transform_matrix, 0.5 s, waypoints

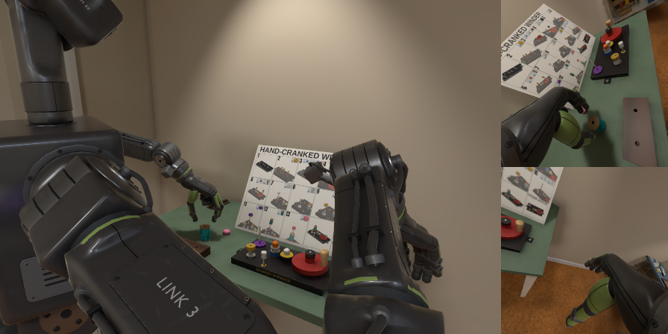R 433 -331 968, -1 0 -100, 100 1 -1, 96, tips 15 -12 123, 21 106 124, 4 106 125, -13 107 122, -28 104 102. L 383 261 875, 0 -1 -100, -88 48 0, 42, tips 15 -18 124, 23 -75 125, 6 -75 125, -10 -40 66, -21 -39 60. Base. Camera 18 -589 1264, 52 82 -24, 85 -53 -1
right matrix: -0.005 1.000 -0.007 0.433 1.000 0.005 0.002 -0.331 0.002 -0.007 -1.000 0.968; gripper: 0.096; thumb: 0.015 -0.012 0.123; index: 0.021 0.106 0.124; middle: 0.004 0.106 0.125; ring: -0.013 0.107 0.122; little: -0.028 0.104 0.102
left matrix: -0.478 -0.879 -0.001 0.383 -0.879 0.478 -0.011 0.261 0.010 -0.004 -1.000 0.875; gripper: 0.042; thumb: 0.015 -0.018 0.124; index: 0.023 -0.075 0.125; middle: 0.006 -0.075 0.125; ring: -0.010 -0.040 0.066; little: -0.021 -0.039 0.060
base: 0.000 0.000 0.000

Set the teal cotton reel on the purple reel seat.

right matrix: -0.006 1.000 -0.007 0.433 1.000 0.006 0.002 -0.331 0.002 -0.007 -1.000 0.968
left matrix: -0.477 -0.879 -0.003 0.383 -0.879 0.476 -0.011 0.262 0.011 -0.003 -1.000 0.862; thumb: 0.015 -0.017 0.124; little: -0.022 -0.039 0.060
